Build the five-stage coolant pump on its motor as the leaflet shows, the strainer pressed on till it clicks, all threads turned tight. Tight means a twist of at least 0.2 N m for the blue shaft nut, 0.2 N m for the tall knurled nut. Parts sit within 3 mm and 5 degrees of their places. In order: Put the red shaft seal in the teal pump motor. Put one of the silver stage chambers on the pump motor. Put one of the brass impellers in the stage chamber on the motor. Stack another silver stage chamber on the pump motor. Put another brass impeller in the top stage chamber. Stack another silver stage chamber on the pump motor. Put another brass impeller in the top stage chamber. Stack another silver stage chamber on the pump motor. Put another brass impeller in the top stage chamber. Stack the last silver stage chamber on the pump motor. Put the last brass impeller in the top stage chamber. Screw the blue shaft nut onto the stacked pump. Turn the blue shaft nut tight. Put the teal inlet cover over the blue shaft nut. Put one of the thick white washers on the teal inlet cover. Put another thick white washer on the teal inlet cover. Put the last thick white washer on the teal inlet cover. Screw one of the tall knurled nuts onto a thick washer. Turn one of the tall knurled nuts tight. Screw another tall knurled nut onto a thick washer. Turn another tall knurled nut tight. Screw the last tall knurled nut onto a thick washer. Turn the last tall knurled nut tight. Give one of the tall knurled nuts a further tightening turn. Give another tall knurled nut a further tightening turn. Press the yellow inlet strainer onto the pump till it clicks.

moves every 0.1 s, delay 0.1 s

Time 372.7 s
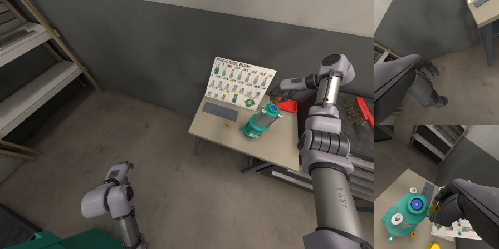C560 R620627362499600500412499547021t515529625i522565625m505564626r489540566l473538560e602587286 L429663273495600498512499401059t515490625i524416626m505416625r486415622l464416609e462651185

R500501500500519499500t504533485i499484494m500484492r500500497l500500497
R499500500500527500500t504534485i499482494m500483492r500500497
R499500500500530500500t506537481i498480492m500482491r500500497l500500498
R499500500500538500500t506537482i498480493r500500497l500500498
R499501500500548500500t505532485i499484494m500485493r500500497l500500498
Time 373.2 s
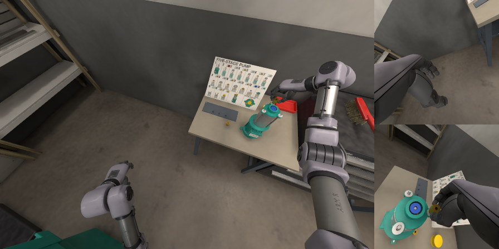C560 R620627362500600499436501577016t514532624i522563625m505562625r489540561l473538556e609605272 L429663273495600498512499401059t515490625i524416626m505416625r486415622l464416609e462651185

R499501501500555500500t504526490i499487496m500488495r500501497l500501498
R499501501500557500500r500501497l500501498
R500501501501556500500t505527489i499486495m500487494l500501498
R500501502501557500500t505525490i499487496m500488495r500501498l500501498
R500501502500556500500t504524491i499488496m500489495
